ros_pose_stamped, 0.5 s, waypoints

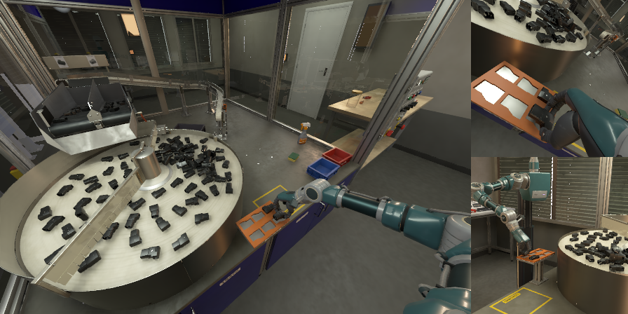R 493 -337 908, -15 7 -99, 93 35 -11, 31, tips 15 25 124, 24 71 125, 6 70 125, -10 42 56, -22 41 51. Base. Camera 137 -28 1537, 78 -20 -60, -25 -97 0
pose: {position: {x: 0.4929, y: -0.3367, z: 0.9084}, orientation: {x: -0.571, y: -0.817, z: 0.012, w: 0.081}}
gripper: {position: 0.0307}
thumb: {thumb_x: 0.0152, thumb_y: 0.0248, thumb_z: 0.1239}
index: {index_x: 0.0236, index_y: 0.0707, index_z: 0.1252}
middle: {middle_x: 0.0058, middle_y: 0.0703, middle_z: 0.1249}
ring: {ring_x: -0.0098, ring_y: 0.0420, ring_z: 0.0560}
little: {little_x: -0.0219, little_y: 0.0414, little_z: 0.0509}
base: {forward: 0.0000, left: 0.0000, turn_left: 0.000}

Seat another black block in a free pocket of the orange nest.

pose: {position: {x: 0.4924, y: -0.3372, z: 0.8993}, orientation: {x: -0.571, y: -0.817, z: 0.012, w: 0.081}}
gripper: {position: 0.0158}
thumb: {thumb_x: 0.0164, thumb_y: 0.0411, thumb_z: 0.1198}
index: {index_x: 0.0228, index_y: 0.0630, index_z: 0.1237}
middle: {middle_x: 0.0063, middle_y: 0.0627, middle_z: 0.1221}
ring: {ring_x: -0.0099, ring_y: 0.0422, ring_z: 0.0558}
little: {little_x: -0.0215, little_y: 0.0414, little_z: 0.0509}
